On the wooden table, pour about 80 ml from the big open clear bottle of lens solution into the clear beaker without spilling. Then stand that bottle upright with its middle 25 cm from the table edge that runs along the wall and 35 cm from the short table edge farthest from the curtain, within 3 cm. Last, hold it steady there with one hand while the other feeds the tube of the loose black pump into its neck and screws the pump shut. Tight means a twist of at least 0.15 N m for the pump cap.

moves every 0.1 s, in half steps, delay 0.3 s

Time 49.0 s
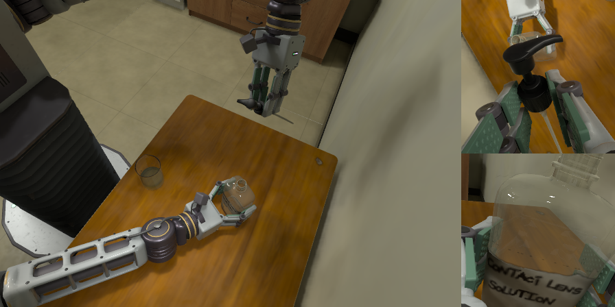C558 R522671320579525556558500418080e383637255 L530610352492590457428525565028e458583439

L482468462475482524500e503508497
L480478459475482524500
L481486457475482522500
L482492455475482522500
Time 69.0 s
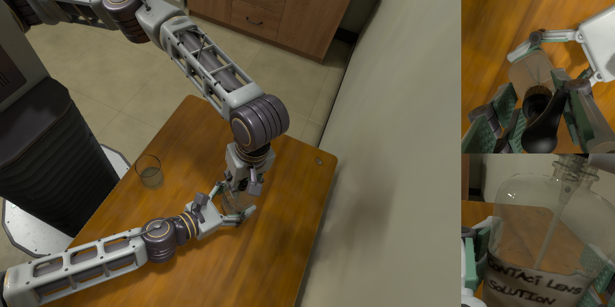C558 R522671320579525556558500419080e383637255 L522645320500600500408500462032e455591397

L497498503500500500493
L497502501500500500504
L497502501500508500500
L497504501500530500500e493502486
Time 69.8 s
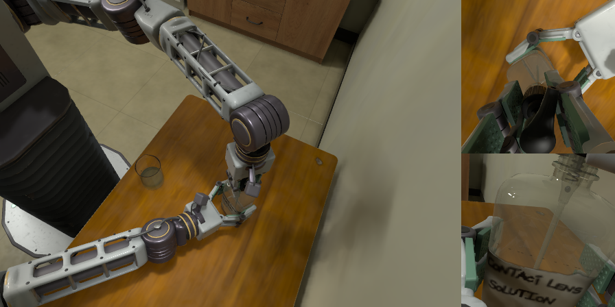C558 R522671320579525556558500419080e383637255 L521645320500600500406500466026e455591396

L498502504500586500500
L499502502500586500500
L498502504500586500500
L497502503501584498500
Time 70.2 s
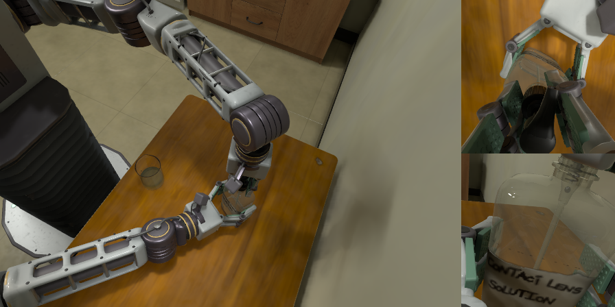C558 R522671320579525556558500419080e383637255 L521645320500600500403500523026e455594396

L497502503501584498500
L498502504500586500500e495502487
L498502504500586500500
L498502504500586500500
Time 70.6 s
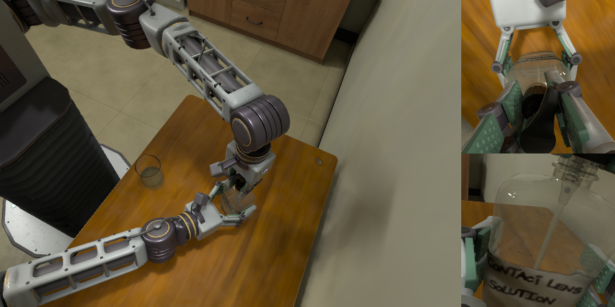C558 R522671320579525556558500419080e383637255 L521645320500600500433500574026e456595396

L498502504500586500500
L498502504501586498500
L498502504501584498500
L498502504500584500500
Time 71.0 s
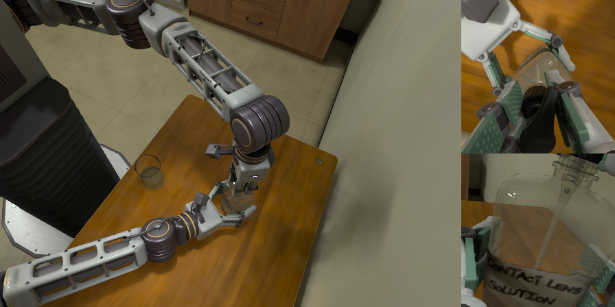C558 R522671320579525556558500418080e383637255 L522645320500600500480500598026e456595396

L498502504500584500500e496504490
L498500504500586500500
L498500504500584500500
L498500504500584500500
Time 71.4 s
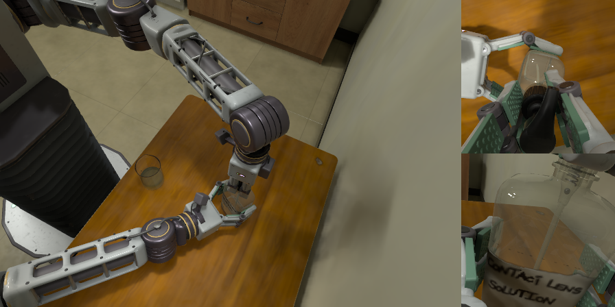C558 R522671320579525556558500418080e383637255 L522646320500600501546500589026e456596396

L497500503501584498500
L497500503501584498500e495500491
L498500504500584500500
L498500504500584500500
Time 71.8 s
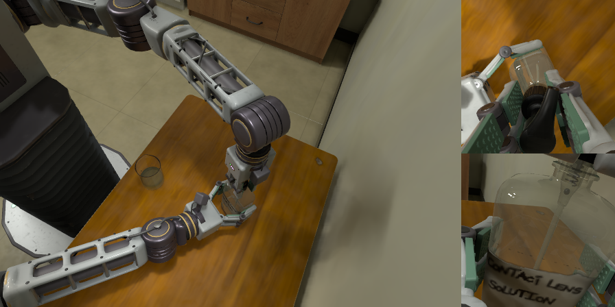C558 R522671320579525556558500418080e383637255 L522646320499600500589500546026e456597396

L498500504501584498500
L498500504499586497500
L498500504500584500500
L498500504500584500500e494502489
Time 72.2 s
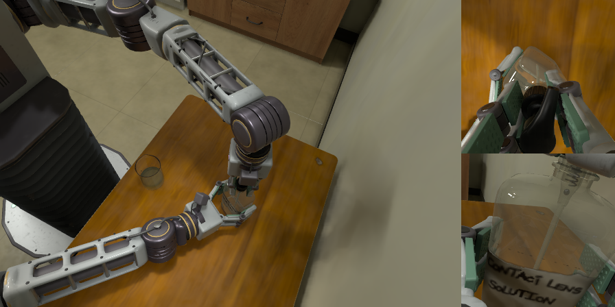C558 R522671320579525556558500418080e383637255 L522646320499600501600501496026e456597396

L498500504501584498500
L498500504501584498500
L498500504500584500500
L498500504500584500500
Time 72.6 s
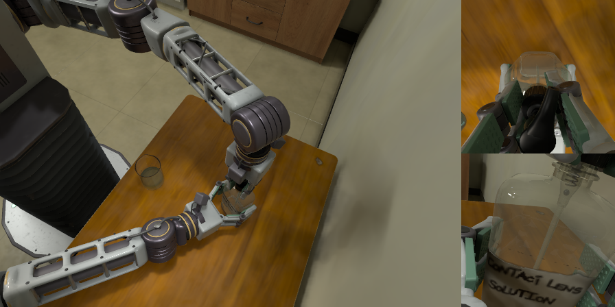C558 R522671320579525556558500418080e383637255 L522646320499600501580501439026e456597396

L498498504499584497500e499498493
L498498504499584497500
L498498504500584500500
L499498502500580500500
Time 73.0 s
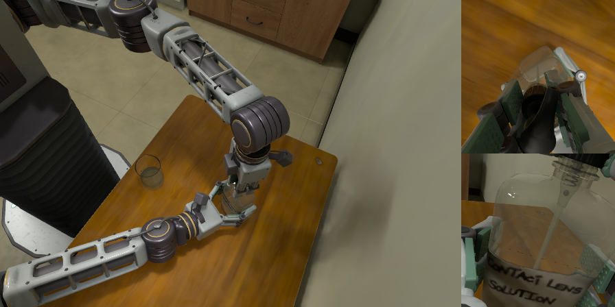C558 R522671320579525556558500418080e383637255 L522646320499600501524501403026e456598396

L498498504501566498500
L497498503499548497500
L497498503500530500500
L498498504500514500500
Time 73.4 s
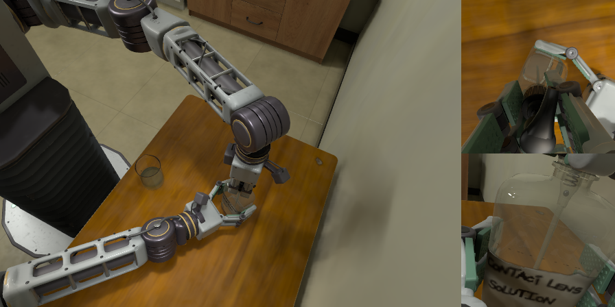C558 R522671320579525556558501418080e383636255 L522646320499600501466500406026e456597396

R496504498
hold
L497498503500502500525
hold
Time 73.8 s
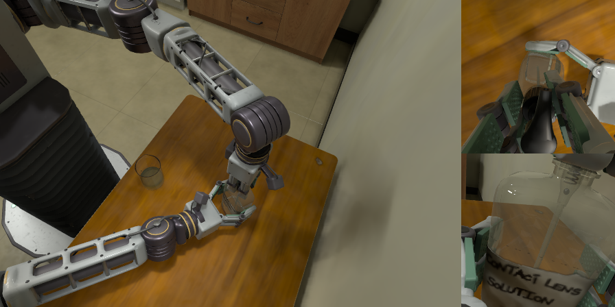C558 R522671320580525555557500418080e383636255 L522646320500600500447500415027e456598396

L497498503
R496504500
hold
hold
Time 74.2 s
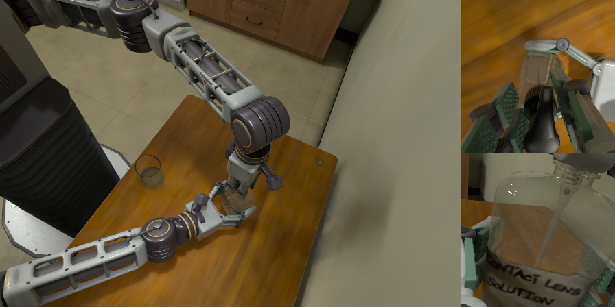C558 R522671320579525556558500418080e383637255 L522646320500600500446500416037e456598397

R496504500500500500532 L495494502
L495486502
L497474503
L497454503
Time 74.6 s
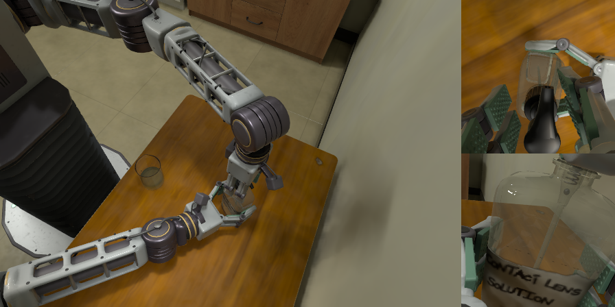C558 R522671320579525556558500418080e383637255 L522646320500600500446500416052e456598397

R496496500 L495434502
R489494495 L494412504
R481490490 L492406509
R476488485 L485432524e494464508
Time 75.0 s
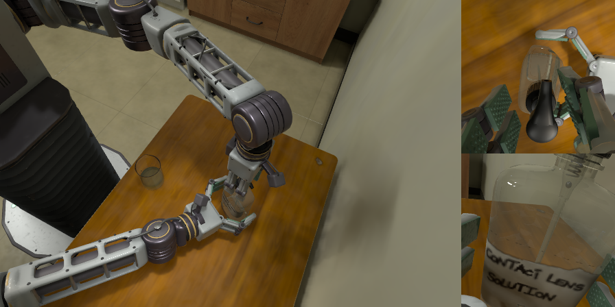C558 R522672320579525556558501418112e382638255 L522643320500600500446500416052e456596396

R474488485 L480466537e516478550
R474488485 L481482549e524492567
R472488484 L480484548
R456482470 L478482552
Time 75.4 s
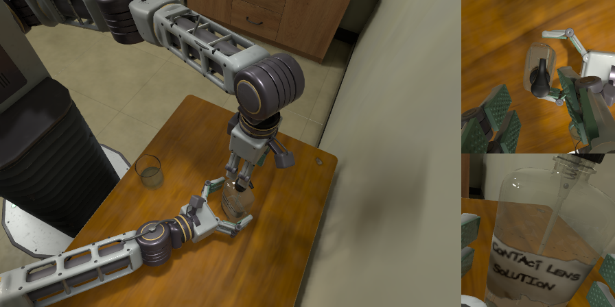C558 R519671318579525556558501418112e380636252 L521625321500600500446500416052e453588394

R433476454 L474482556
R425472446 L476486551
R431472453 L482490538
R451480468 L490494519
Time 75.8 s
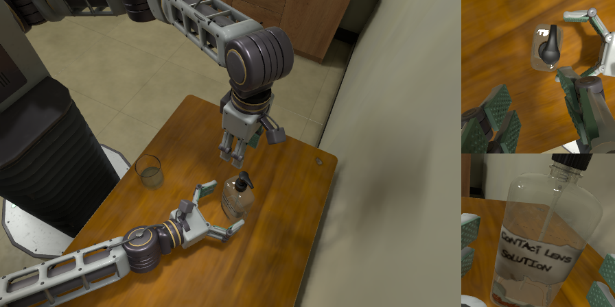C558 R512669314579526556558501418112e374634246 L517622331500600500446500416052e458586410

R469488480
R484492491
hold
L497498503
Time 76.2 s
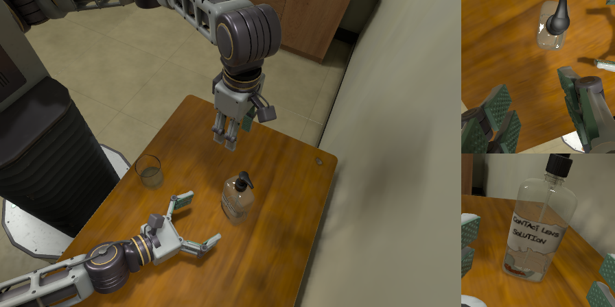C558 R499665304579525556557500418112e361630236 L514620339500600500446500416052e460586421

hold
hold
hold
hold
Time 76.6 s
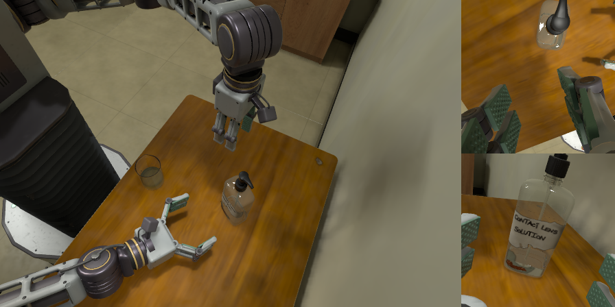C558 R497664303579525556558501418112e359630235 L514620339500600500446500416052e460586421

R498498504
hold
hold
hold
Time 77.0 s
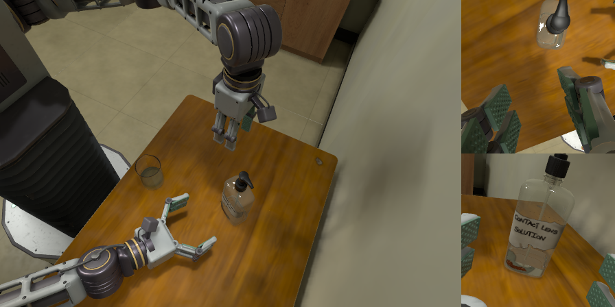C558 R497664303579525556558501418112e359630235 L514620339500600500446500416052e460586421

hold
hold
hold
hold
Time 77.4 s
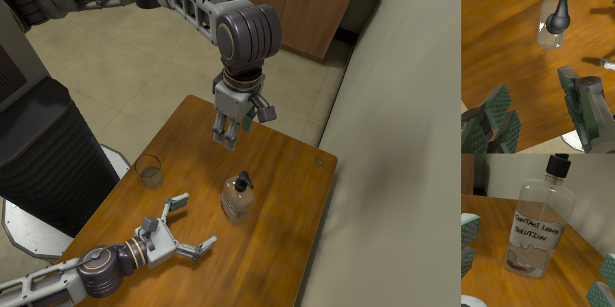C558 R497664303579525556558501418112e359630235 L514620339500600500446500416052e460586421

hold
hold
hold
hold
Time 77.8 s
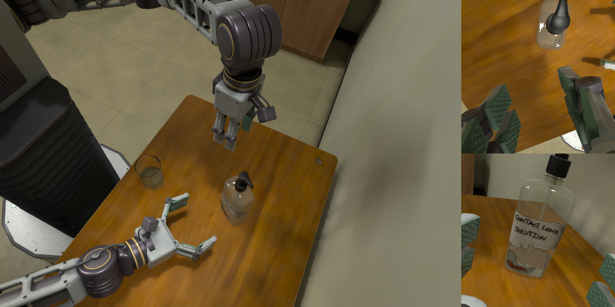C558 R497664303579525556558501418112e359630235 L514620339500600500446500416052e460586421

hold
hold
hold
hold
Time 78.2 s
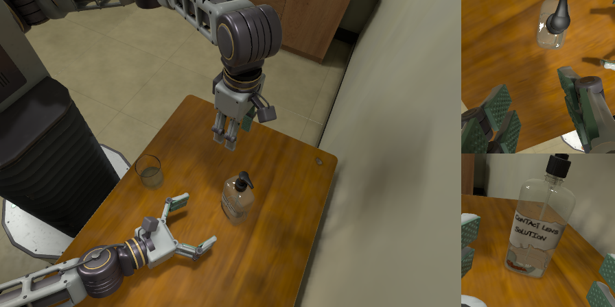C558 R497664303579525556558501418112e359630235 L514620339500600500446500416052e460586421

hold
hold
hold
hold
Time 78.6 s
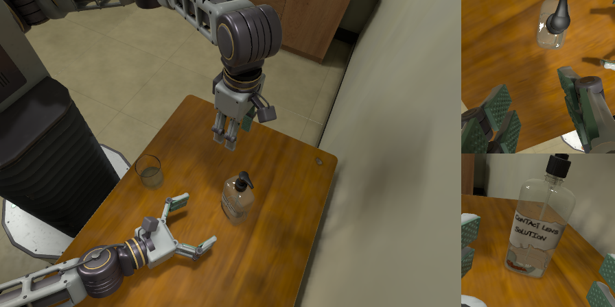C558 R497664303579525556558501418112e359630235 L514620339500600500446500416052e460586421

done
